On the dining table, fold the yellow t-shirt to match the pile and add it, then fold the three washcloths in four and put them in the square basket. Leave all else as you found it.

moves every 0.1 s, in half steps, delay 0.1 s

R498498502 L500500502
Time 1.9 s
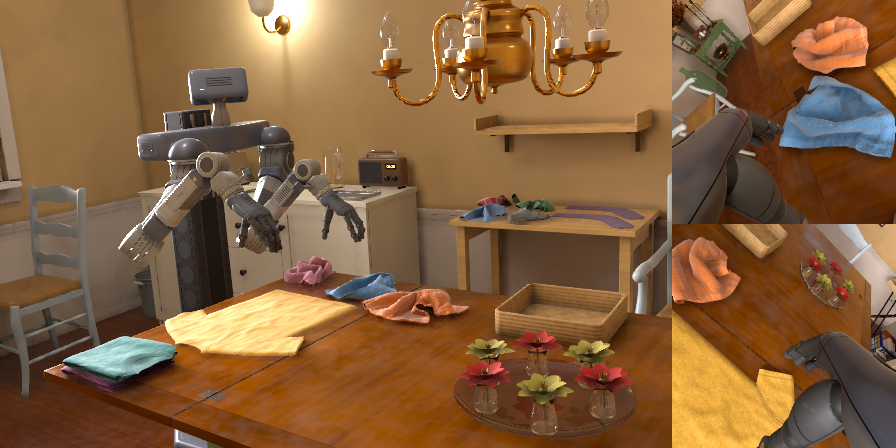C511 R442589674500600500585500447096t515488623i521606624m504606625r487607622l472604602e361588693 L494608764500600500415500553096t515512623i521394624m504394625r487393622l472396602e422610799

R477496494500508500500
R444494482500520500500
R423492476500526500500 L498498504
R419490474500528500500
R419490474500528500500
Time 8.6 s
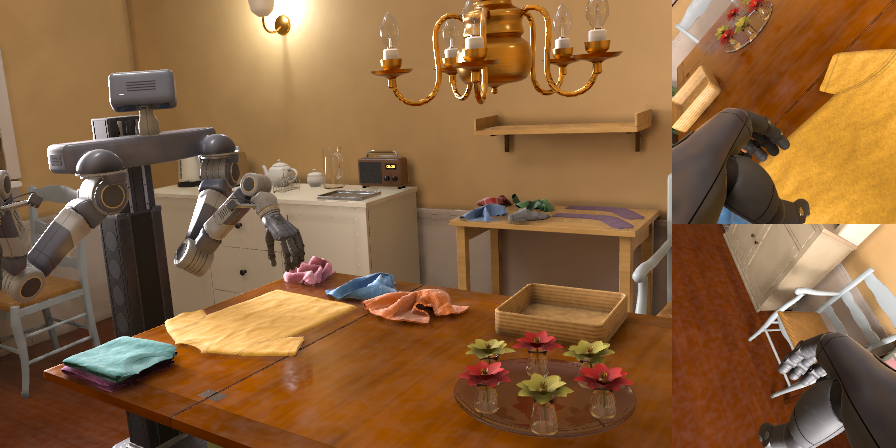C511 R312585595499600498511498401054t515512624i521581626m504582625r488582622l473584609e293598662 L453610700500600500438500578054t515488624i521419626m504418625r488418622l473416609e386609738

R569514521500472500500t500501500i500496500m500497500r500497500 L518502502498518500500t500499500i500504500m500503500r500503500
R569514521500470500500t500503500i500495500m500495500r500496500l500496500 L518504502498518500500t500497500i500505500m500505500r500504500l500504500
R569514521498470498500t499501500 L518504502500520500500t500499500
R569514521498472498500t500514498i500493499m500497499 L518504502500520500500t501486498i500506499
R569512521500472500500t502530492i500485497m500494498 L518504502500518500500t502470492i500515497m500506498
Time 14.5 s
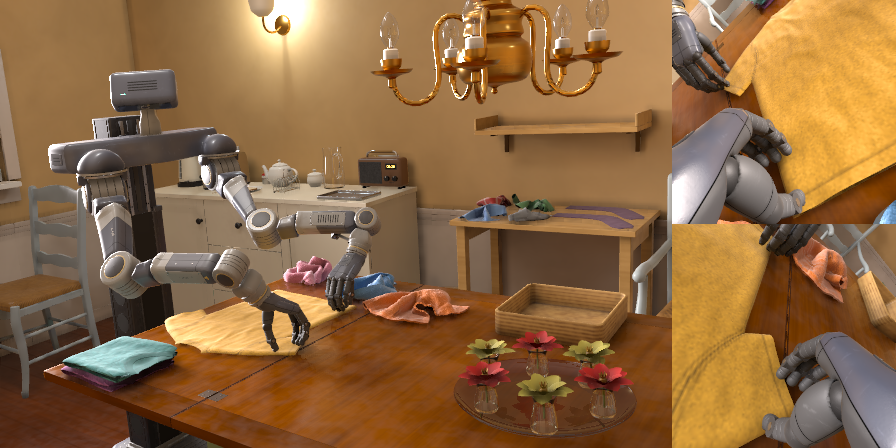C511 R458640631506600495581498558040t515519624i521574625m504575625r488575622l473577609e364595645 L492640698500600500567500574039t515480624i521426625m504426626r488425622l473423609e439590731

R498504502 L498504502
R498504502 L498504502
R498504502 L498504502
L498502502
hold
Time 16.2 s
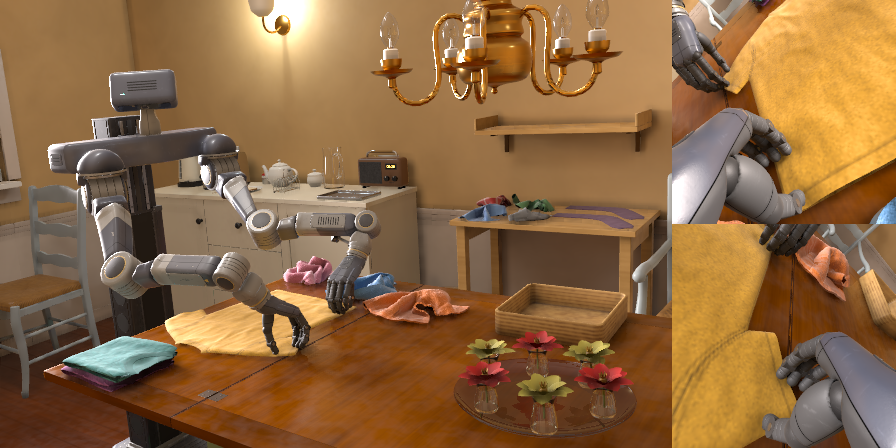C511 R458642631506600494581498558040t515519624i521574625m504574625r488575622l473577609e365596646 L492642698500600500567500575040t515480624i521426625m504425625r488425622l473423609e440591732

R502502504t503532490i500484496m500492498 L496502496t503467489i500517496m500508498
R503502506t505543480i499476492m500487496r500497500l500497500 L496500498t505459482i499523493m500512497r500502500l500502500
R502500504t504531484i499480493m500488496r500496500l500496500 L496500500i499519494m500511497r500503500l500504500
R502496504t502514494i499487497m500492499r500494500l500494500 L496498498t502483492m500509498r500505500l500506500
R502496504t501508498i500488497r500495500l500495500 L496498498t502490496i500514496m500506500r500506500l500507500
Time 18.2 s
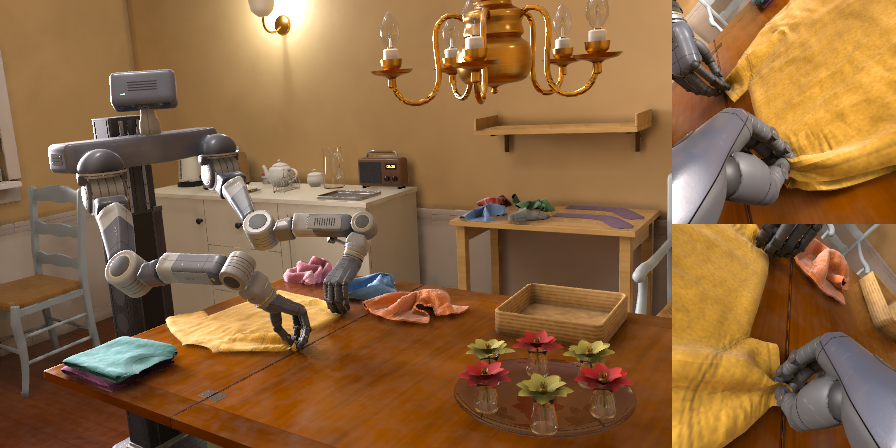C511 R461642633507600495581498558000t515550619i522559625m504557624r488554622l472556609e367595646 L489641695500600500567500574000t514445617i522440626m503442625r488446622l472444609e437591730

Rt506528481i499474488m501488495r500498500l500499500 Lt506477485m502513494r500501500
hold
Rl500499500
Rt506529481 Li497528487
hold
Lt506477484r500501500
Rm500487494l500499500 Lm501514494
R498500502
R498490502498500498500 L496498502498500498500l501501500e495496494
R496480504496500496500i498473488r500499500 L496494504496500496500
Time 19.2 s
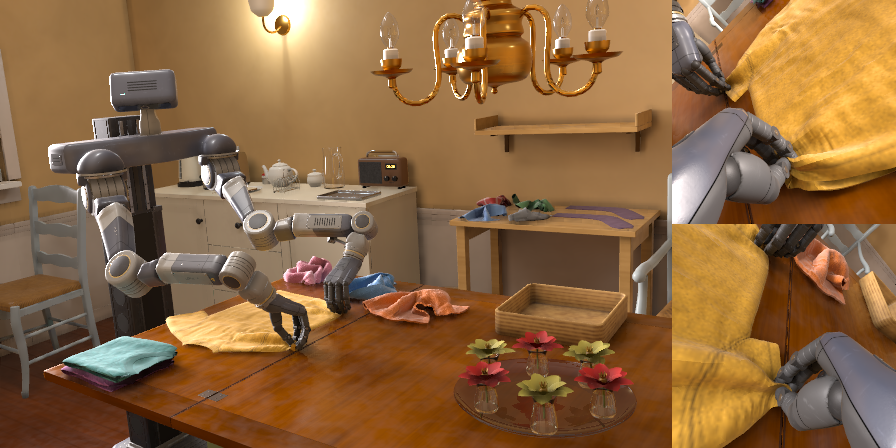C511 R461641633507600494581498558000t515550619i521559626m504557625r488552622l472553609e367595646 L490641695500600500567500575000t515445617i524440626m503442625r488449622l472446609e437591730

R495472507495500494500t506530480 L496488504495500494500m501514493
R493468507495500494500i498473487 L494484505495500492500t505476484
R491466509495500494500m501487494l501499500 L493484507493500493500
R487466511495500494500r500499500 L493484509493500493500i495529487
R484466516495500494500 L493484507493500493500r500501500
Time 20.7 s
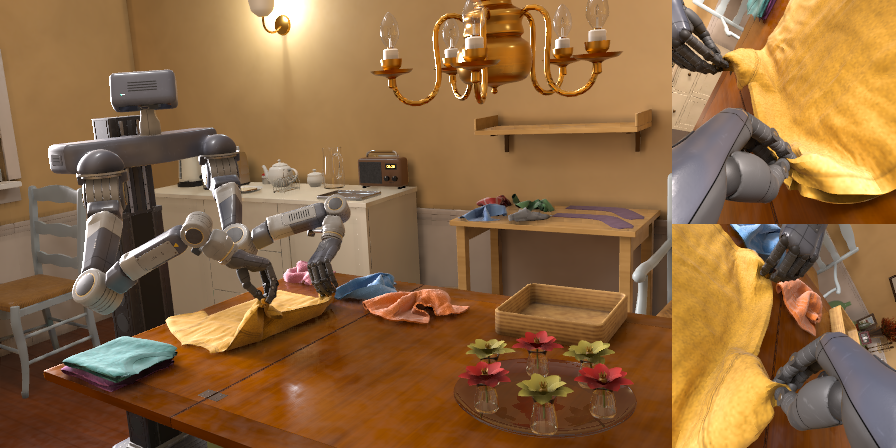C511 R444617648525594478581493559000t515550620i522558626m505556625r488550622l473552609e346605648 L482630701522596480566500575000t514445618i522440627m501443625r488450622l473448609e420599728

R458490539493500493500 L480492518491500493500e476508502
R472494525 L487496511
L497500506500500498500
L500500502
hold
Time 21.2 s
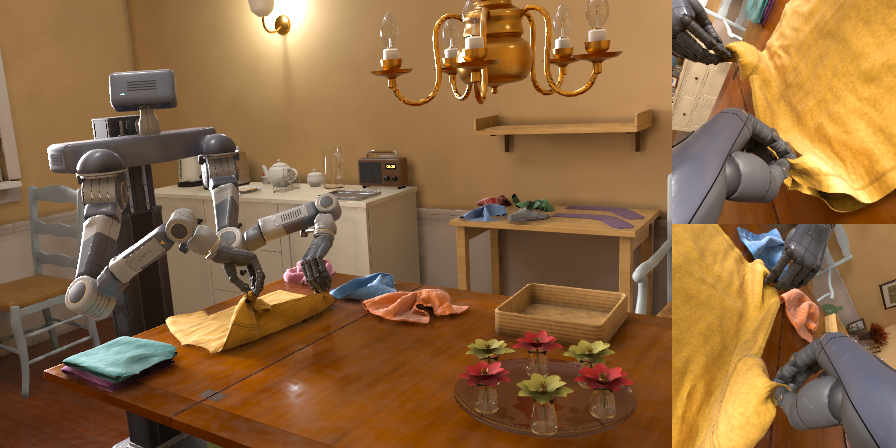C511 R437615655529592475580491559000t515550620i522558626m505556625r488550622l473552609e339611653 L479629704526594477566500575000t514445618i522440627m501443625r488450622l473448609e415602729

hold
hold
R480498520498500496500 L491498509495500494500
R460500536493500493500 L484498516491500491500
R452504543491500493500e459534549 L478498520491500491500
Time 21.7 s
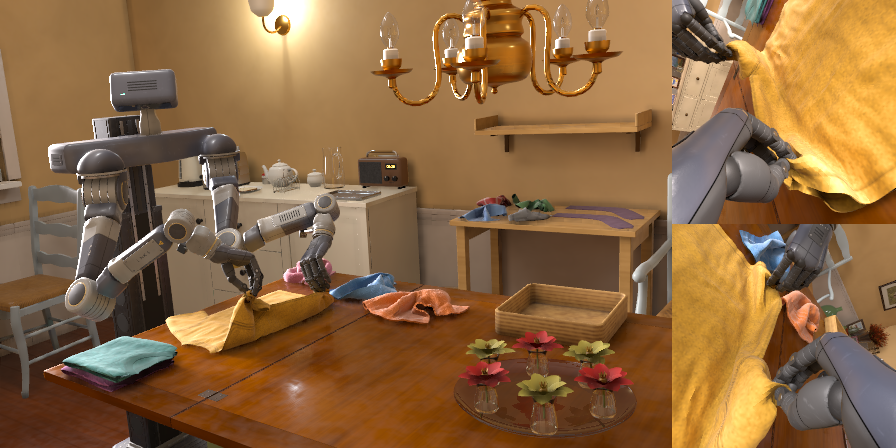C511 R434615657530592474580491559000t515550620i522558626m505556625r488550622l473552609e337612654 L478629705529592475566500575000t514445618i522440627m501443625r488450622l473448609e414603730

R454508541493500493500e462534556 L478500520491500491500
R458512539493500493500 L482504518491500491500
R462516536493500493500 L484506518493500491500
R465520532493500495500 L486506516493502493500
R469522529493500495500 L487508513493500493500
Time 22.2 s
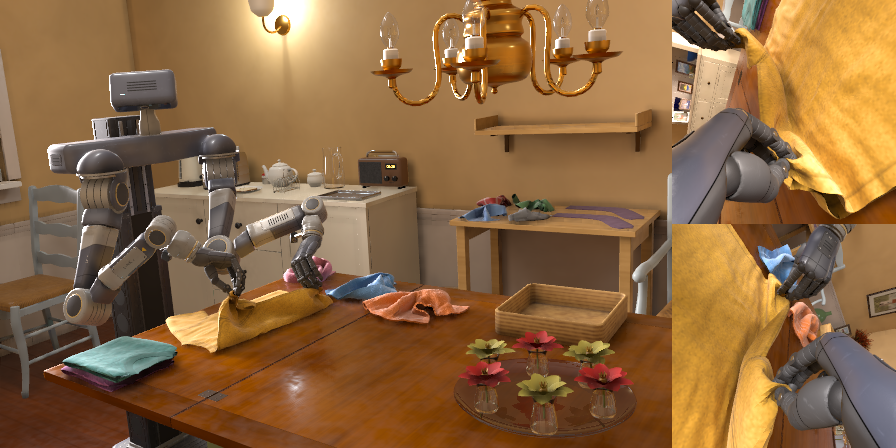C511 R422619667537587467579489560000t515550620i522558626m505556625r488550622l473552609e327623674 L473629709537587468566500575000t514445618i522440627m501443625r488450622l473448609e406608733

R480512520493500493500e472510561 L489508511493500493500
R484512518495500494500e424476470 L489508509493500495500
R478524516498500498500e411464455 L491506507495500494500
R478526518498500496500e421464472 L491508507495500494500
R480528520495500494500e423460474 L491510509493500493500
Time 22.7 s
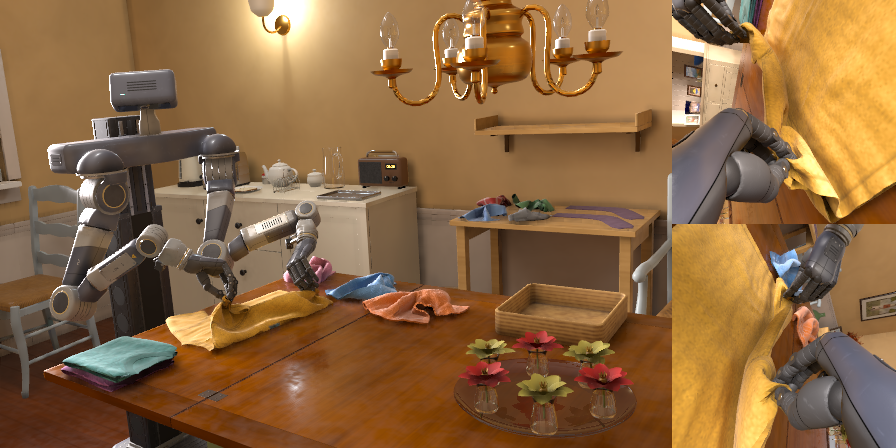C511 R417623672541583463579487560000t515550620i522558626m505556625r488550622l473552609e314622684 L471631711542583463567500575000t514445618i522440627m501443625r488450622l473448609e401611737

R482530518495500494500e429454471 L493514511493500493500e479508510
R486530516495498494500e441452470 L493512509493500493500
R489530511495498494500e455456471 L494512505493500493500
R491530509495500494500e467464473 L496514504495500492500
R495528507495500494500e476472478 L496512504495500494500
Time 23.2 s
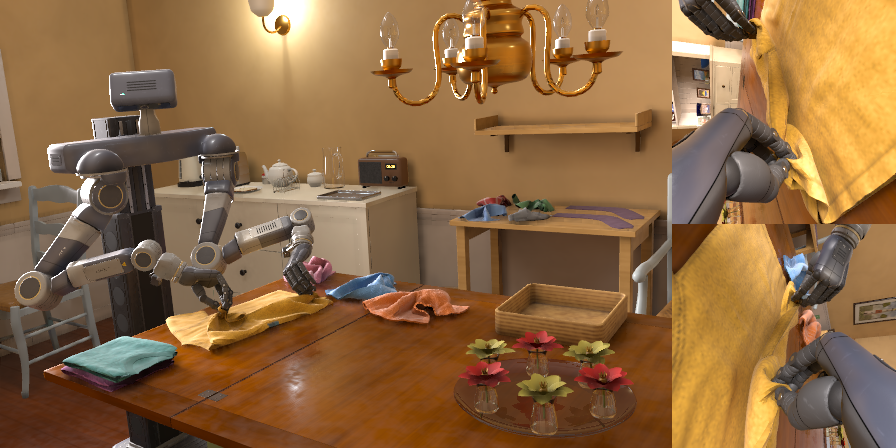C511 R413632675546579460578486561000t515550620i522558626m505556625r488550622l473552609e296610677 L469635713547577458566500575000t514445618i522440627m501443625r488450622l473448609e395614741

R496524504495500494500e484478484 L498510504495500494500
R498516504e491486491 L500508504
Re498496496 L498502502498500498500
hold
R498500502
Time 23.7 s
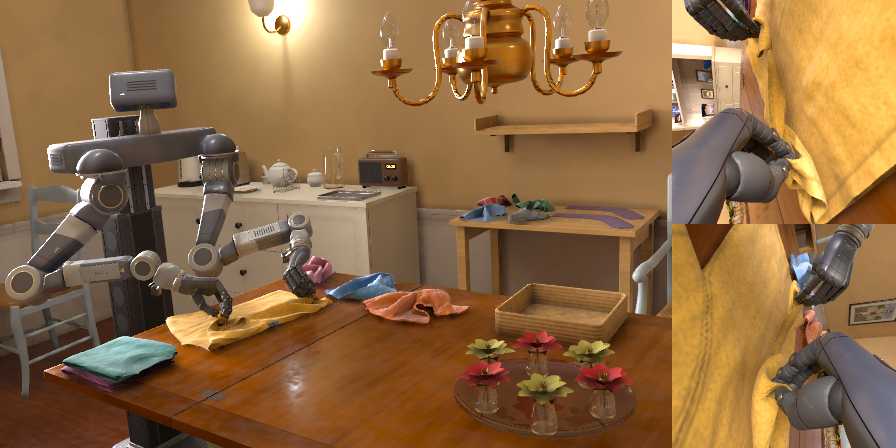C511 R413636676548577458578485561000t515550620i522558626m505556625r488550622l473552609e292605673 L469637713550574456566500575000t514445618i522440627m501443625r488450622l473448609e392615743

hold
L500500502
hold
R500494502498500498500 L500496502
R500486502496500496500e497496494 L500494502498500498500
R500478500495500494500e497492488 L498490502495500494500
R500476500495500494500e497492488 L498488502495500494500e495508513
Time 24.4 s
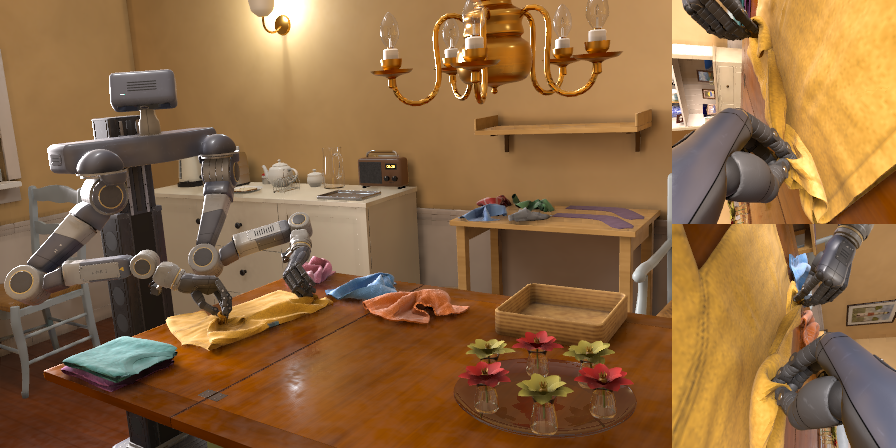C511 R413635676549575456577485562000t515550620i522558626m505556625r488550622l473552609e292605673 L469636713551574455566500575000t514445618i522440627m501443625r488450622l473448609e392615743

R502474498493500493500e499492490 L502488502493500495500e498512520
R506474497493500493500e499492492 L504490502493500495500e498510520
R506476495493500493500e501494492 L504490502493500495500e497506512
R507478493493500493500e501496490 L502490502495500492500
R509482491493500493500e503496490 L504492500493500493500
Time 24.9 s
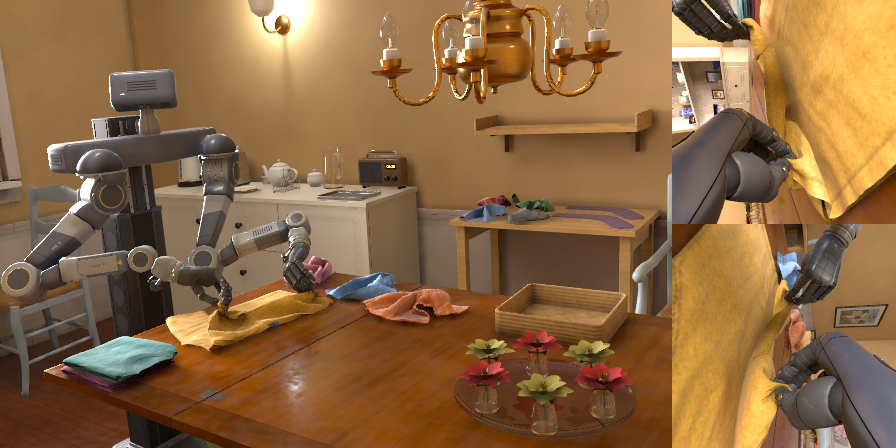C511 R414628674554569452576484563000t515550620i522558626m505556625r488550622l473552609e292603670 L470633713555568451566500575000t514445618i522440627m501443625r488450622l473448609e391617746

R509486491493500491500e501496492 L506494501493500493500e499508512
R509494491491500491500e500498496 L506496501493500493500e498514522
R509500493491500493500e502500498 L506498501493500493500e496512523
R509504493493500493500e500502502 L506502501493500493500
R509510491493500491500e499504506 L504506502493500493500
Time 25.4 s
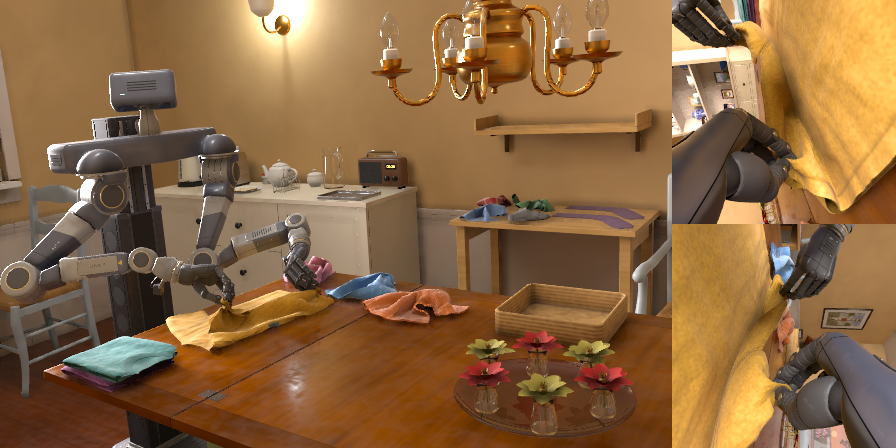C511 R417625671559562448575482564000t515550620i522558626m505556625r488550622l473552609e292602668 L472632712559561447567500575000t514445618i522440627m501443625r488450622l473448609e391619750

R507516491493500491500e499504508 L504506500493500493500
R505520493493500493500e499506512 L502508500495500494500
R504520496493502493500e497508514 L502510502495500494500
R502522498493500493500t506530480e497506514 L502510502495500494500
R502522500495500494500e499504510 L502508502495500494500
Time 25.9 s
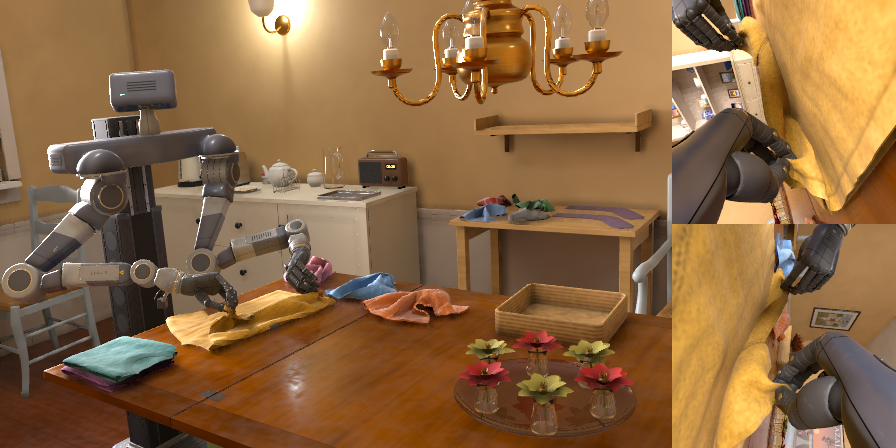C511 R419630669563553444574481565000t515550620i522558626m505556625r488550622l473552609e291603670 L473634712562555444567500575000t514445618i522440627m501443625r488450622l473448609e389620752

R500520500495500494500e500500502 L500510502495500494500
R500514502e500498498
L498502502
hold
hold
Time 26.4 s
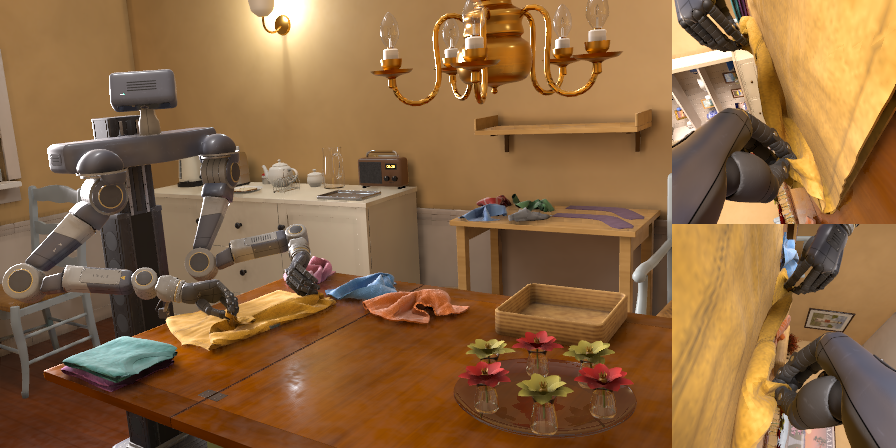C511 R419634668565550443573480565000t516550620i522558626m505556625r488550622l473552609e291603672 L473636712564552443567500575000t514445618i522440627m501443625r488450622l473448609e387619752

L500498502
Rt504524485i498477490m500490495r500503500l499503501 Lt506481488i497525489m503510495r500497500l499497501
Rt501501498i499495496m499503498r500509500l498511501 Lt503504500i498508495m502497498r499487501l498489501
Rt500475504i500513499m499515499r500519500l499521501 Lt501530506i498489499m501485500r500477500l499480501
Rt501466505i501518499m500515500r500523500l500519500 Lt499538507i498483499m501482500r500481500l501478499
Rt501463505i500519500m500518501r500516500l501513499 Lt501540505i498482499m502482500r501490499l501485499
Rt500483501i500509500m500509500r500510500l501509499 Lt500519501i499490499m501491500r500493499l501491499
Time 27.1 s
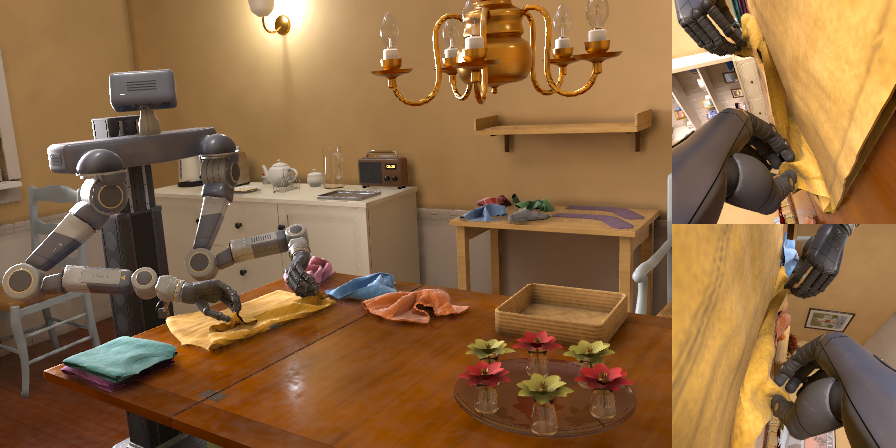C511 R419634668565550443573480565021t515532623i521568625m504568624r488567622l471571611e291604671 L473636712564552443567500575021t515467623i522432626m503431625r487430622l471429610e387619752

Rt500496500m500505500 Lt500505500i499498500m500497500r500495500
Ri500499500 Lt500498500
Lt500497500m500501500
hold
hold
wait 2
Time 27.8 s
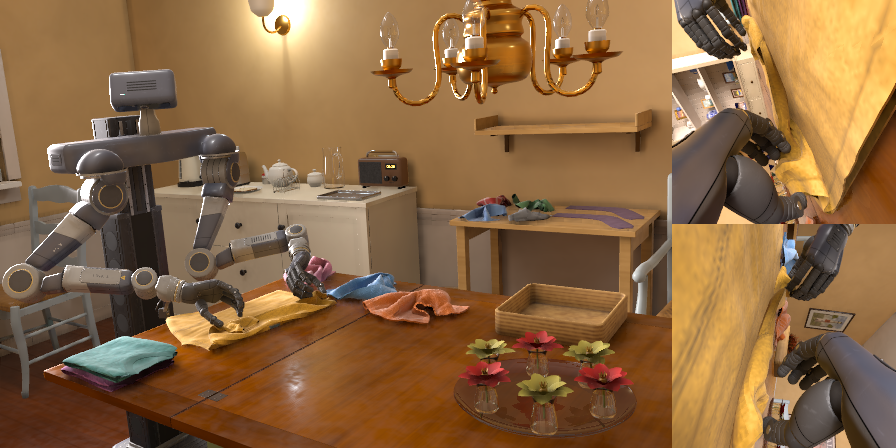C511 R419634668565550443573480565046t516516624i521577625m504577625r488577622l472579610e291604672 L473636712564552443567500575045t515483624i521423625m504423625r487423622l472421609e387619752

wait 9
R495492507 L495492507
R487480511e491486493 L486480518
R483474514e486480485 L480472524e492506515
R483472514e489478487 L480472524e491512529
R483472514e489478489 L482472524e493508525
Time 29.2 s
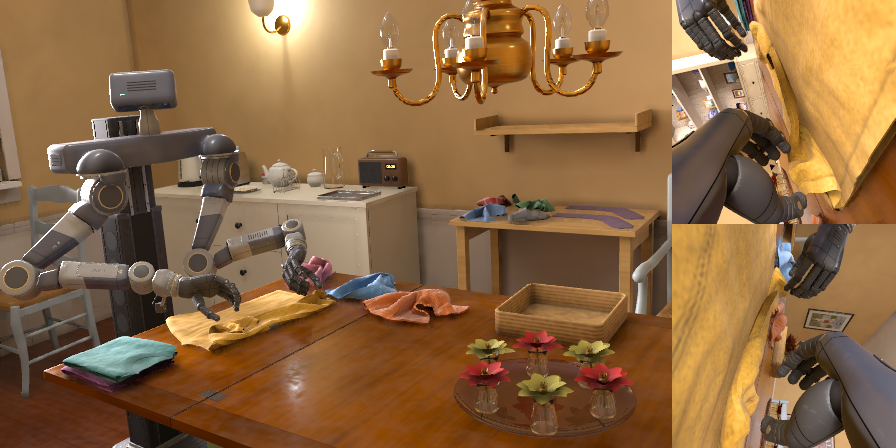C511 R417630670565550443573480565046t516516624i521577625m504577625r488577622l472579610e289601670 L470631716564552443567500575045t515483624i521423625m504423625r487423622l472421609e386620753

R484472516e489478489 L482472524e495502509
R485474512506504503500e495474474 L482472524503496508500
R486476505517508510500e509466449 L482474520506492517500
R486476503526512513500e516464442 L484476520508490523500e515508510
R488476503528514513500e519468448 L486476520509488525500e523518530
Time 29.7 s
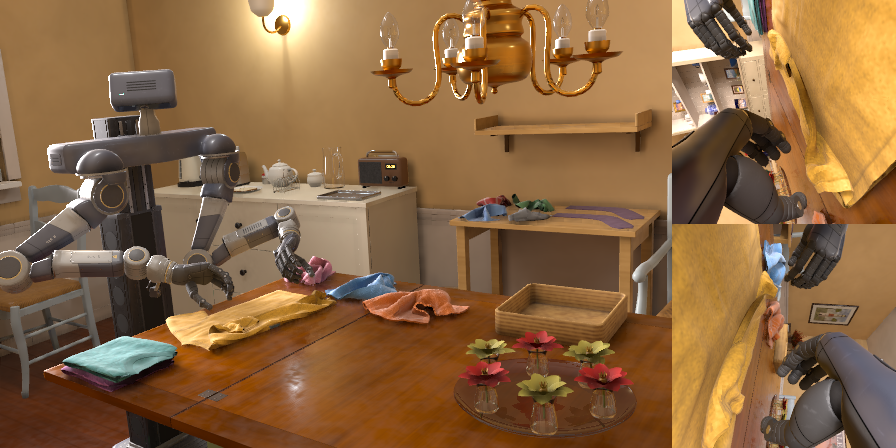C511 R412623673560558445577478560046t516516624i521577625m504577625r488577622l472579610e288593663 L465624721561559447563503577045t515483624i521423625m504423625r487423622l472421609e385620756

R488476505528514513500 L486476522509488525500e529524545
R486478505526512513500 L486474522509490525500e536524553
R486478503526512513500 L486474520509490527500e541520550
R488478503526514513500 L484478520509488527500e541512530
R488478503528514513500 L484480520509488527500e535504492
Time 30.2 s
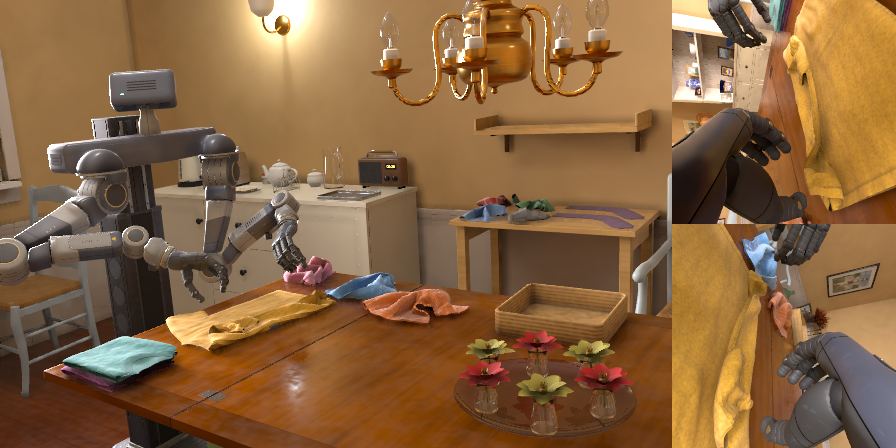C511 R408618674544578457586475544046t516516624i521577625m504577625r488577622l472579610e293584651 L461618727549577460553510584045t515483624i521423625m504423625r487423622l472421609e393626767

R488478501528512513500 L486476520509488525500e538498478
R488480501523510512500 L490476515506490519500e540502500
R492486503517508508500 L491484513506492515500e537508526
R494490503513506507500 L493488513503494514500e532508539
R494490503511506505500 L493488511503496512500e530504541
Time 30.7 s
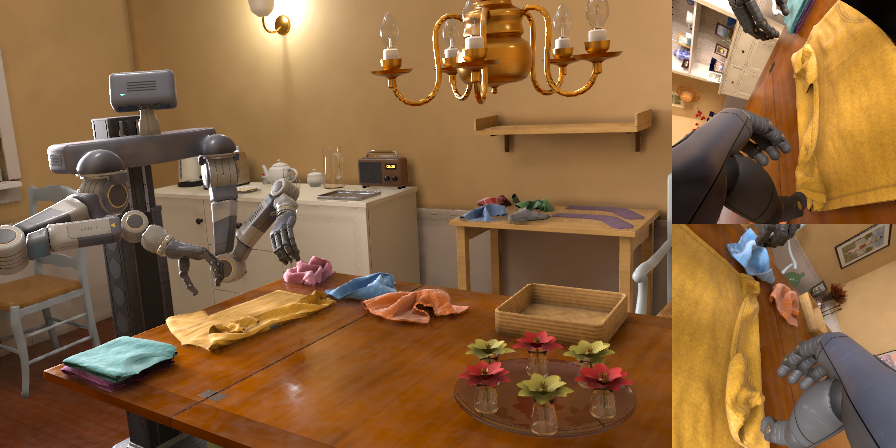C511 R405614674532590471593477530046t516516624i521577625m504577625r488577622l472579610e297575643 L457613731536588470542513590045t515483624i521423625m504423625r488423622l472421609e404627769

R494490503509506505500 L493492509503496510500e524504534
R496494502 Le512502519
R498498502502500500500 L498500502500500502500
hold
hold
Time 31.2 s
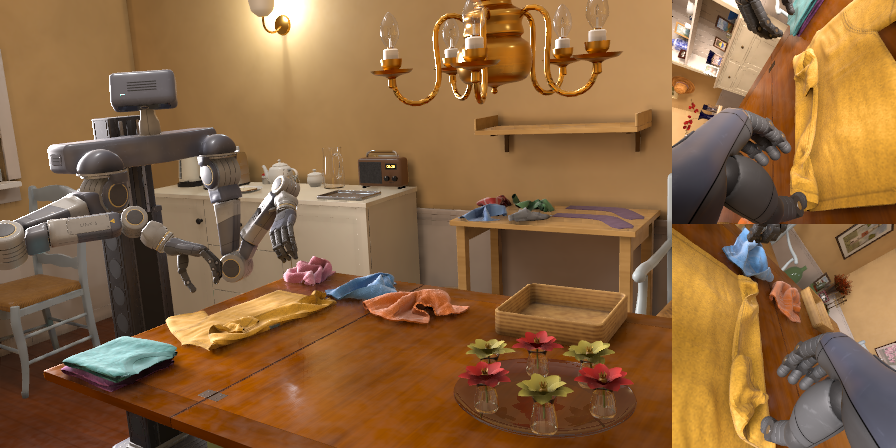C511 R404612674528593475594478526046t516516624i521577625m504577625r488577622l472579610e297572642 L456612733531591472539514591045t515483624i521423625m504423625r488423622l472421609e409628776

hold
R500500502 Le495496507
Re500496502 Le487490511
Re498494504 Le482486516
R498502500e497496508 L498502502e476480523
Re495494513 Le473476527
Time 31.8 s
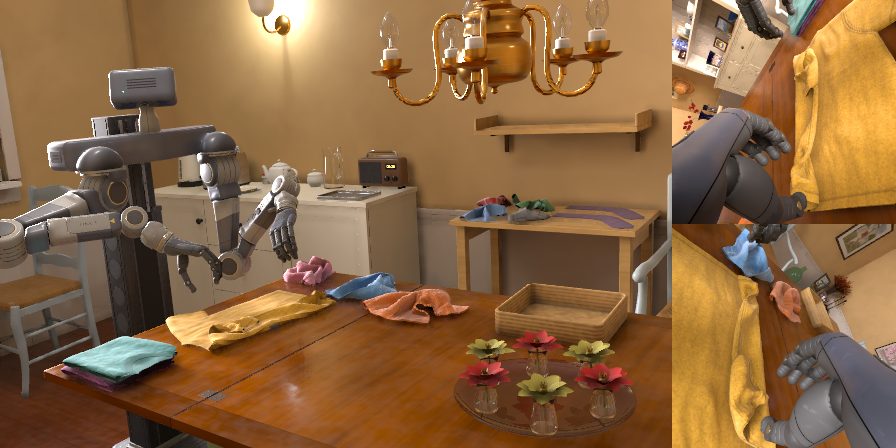C511 R404612675528593475594478526046t516516624i521577625m504577625r488577622l472579610e297571642 L456612733531591472539514591045t515483624i521423625m504423625r488423622l472421609e406626778

Re494492515 Le471470529
Re494490515 Le469464531
Re494488517 Le467460532
Re494486517 Le469458531
Re496486517 Le473458531
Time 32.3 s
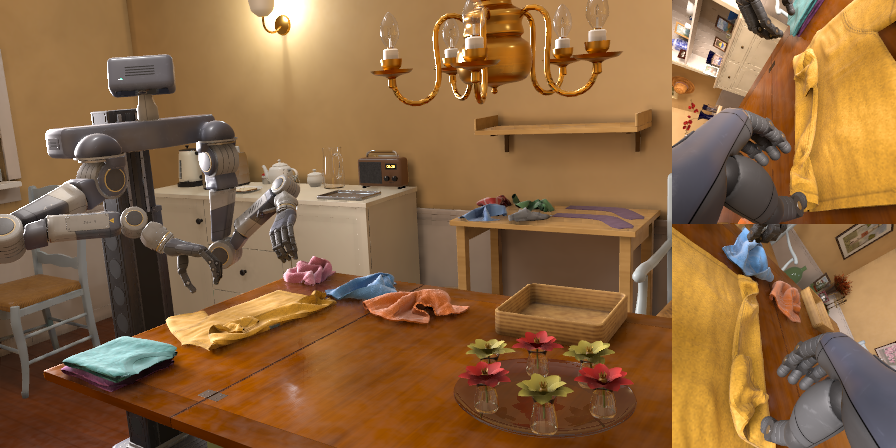C511 R404613674528593475594478526046t516516624i521577625m504577625r488577622l472579610e295568647 L456612733531591472539514591045t515483624i521423625m504423625r488423622l472421609e399617785

Re496484517 Le475458527
Re496482517 Le476456525
R498498502e498482516 Le478454524
Re497480514 Le480456522
Re497482512 Le484462518
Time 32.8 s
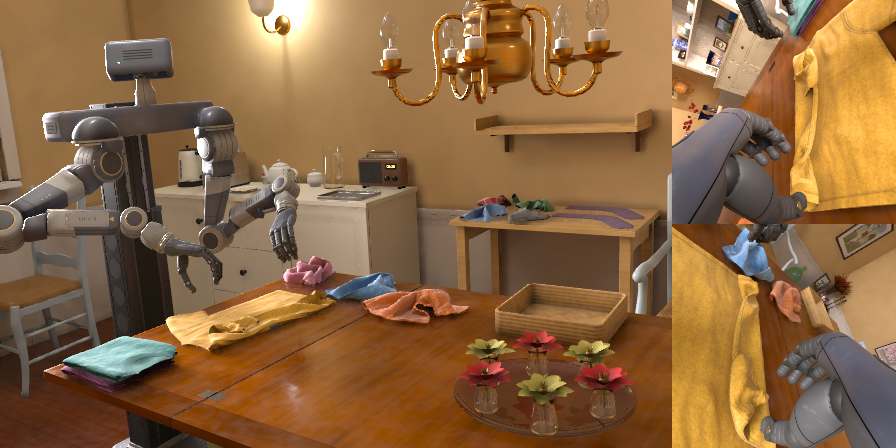C511 R404612674528593475594478526046t516516624i521577625m504577625r488577622l472579610e293563651 L456613733531591472539514591045t515483624i521423625m504423625r488423622l472421609e392605793

Re499486510 L500498502e489468513
Re499490508 Le493476511
L498498502
Re500496502 Le496490502
hold
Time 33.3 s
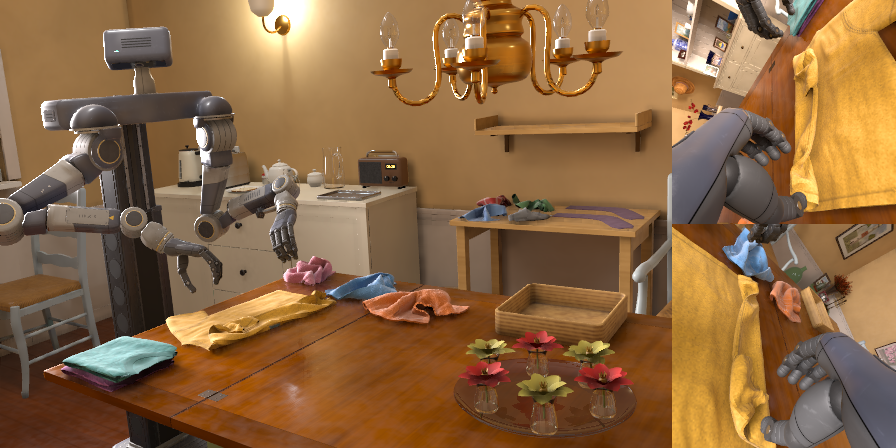C511 R404613674528593475594478526046t516516624i521577625m504577625r488577622l472579610e292560654 L456613733531591472539514591045t515483624i521423625m504423625r488423622l472421609e389598796

hold
hold
hold
R506500501501498506500 L507500491502488504500
R514502501501494512500 L514502480505476510500
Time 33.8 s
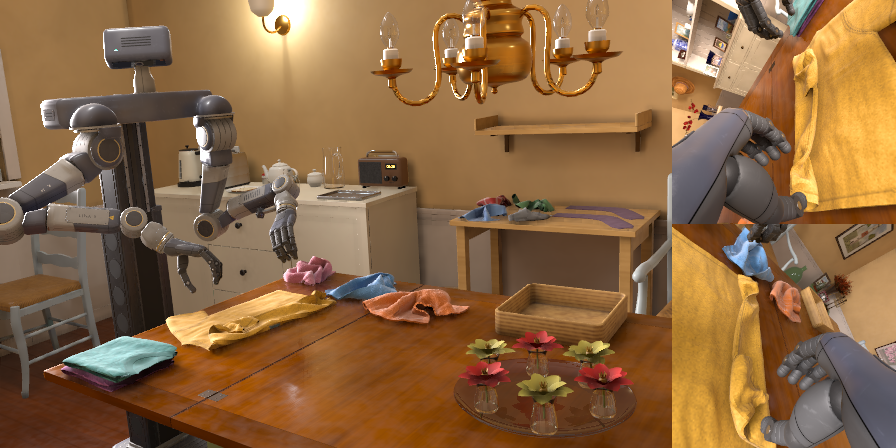C511 R404613674528593476594479526046t516516624i521577625m504577625r488577622l472579610e292559654 L456613733531591473538514591045t515483624i521423625m504423625r488423622l472421609e389597796

R516506498501492514500 L516504476507470513500
R516506498503494514500 L516506476507470513500
R516504500503494514500 L516504478507470511500
R516504502501492512500 L514504478507472511500
R514504501501492512500 L514504478507472511500
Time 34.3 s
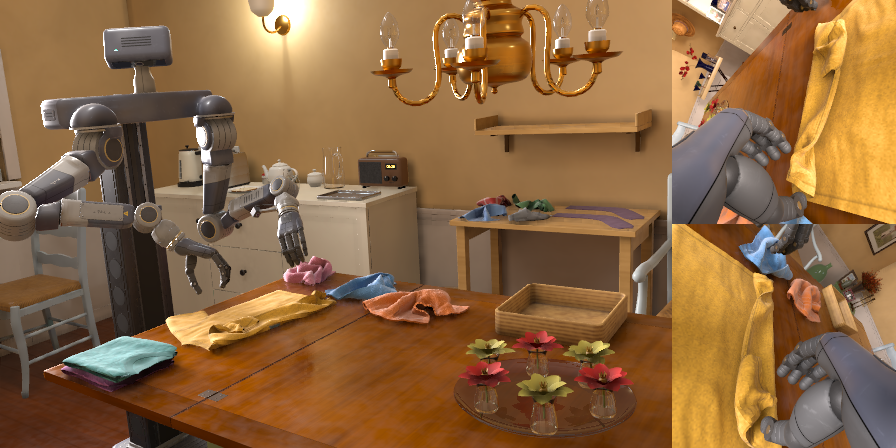C511 R409614674517596479594490532046t516516624i521577625m504577625r488577622l472579610e306555642 L461614726526596488510510599045t515483624i521423625m504423625r488423622l472421609e393598794

R516504500501494514500 L516504478507470511500
R516506500501494514500 L516504478507470511500
R516506500503494512500 L516506478507472511500
R516504500503494512500 L516506478507472511500
R516504500501492514500 L516504478507470511500
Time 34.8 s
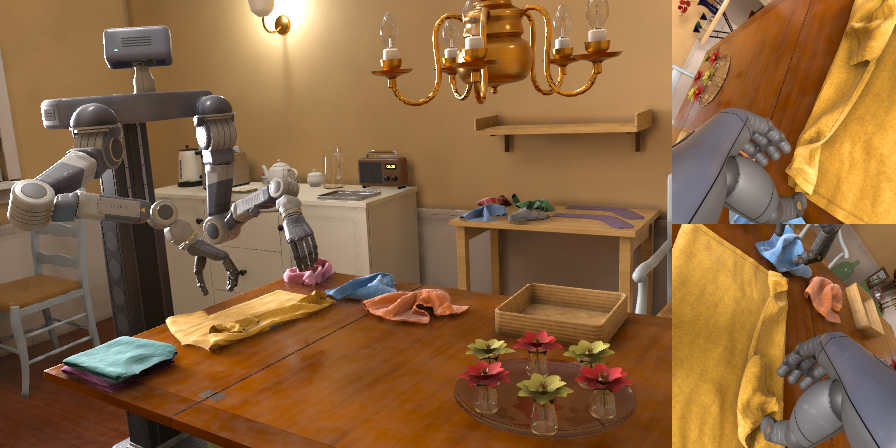C511 R413616674506598482593501538046t516516624i521577625m504577625r488577622l472579610e320548633 L465616720516599501481502598045t515483624i521423625m504423625r488423622l472421609e398599788

R516504500501492514500 L516504478507470511500
R516506500501494512500 L518504478507472513500
R516506500501494512500 L518506480507472513500
R514506501503492514500 L516506478507470511500
R514506501503492514500 L516506478507470511500
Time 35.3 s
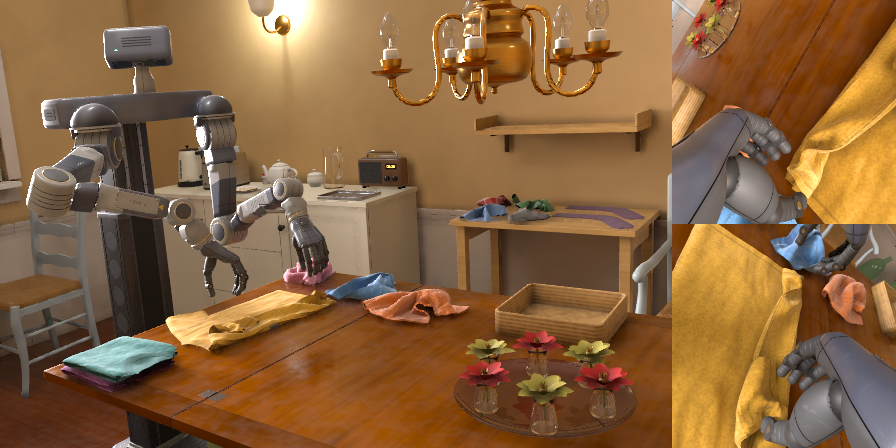C511 R417618673494598484589513544046t516516624i521577625m504577625r488577622l472579610e335540629 L469618714502599511455491589045t515483624i521423625m504423625r488423622l472421609e405599778

R516504500501494512500 L516504480507472511500
R516504500501494512500 L516504480507472511500
R516506500501494514500 L516506478507472511500
R516506500501494514500 L516506478507472511500
R516508502503494512500e539494504 L516508482507472509500
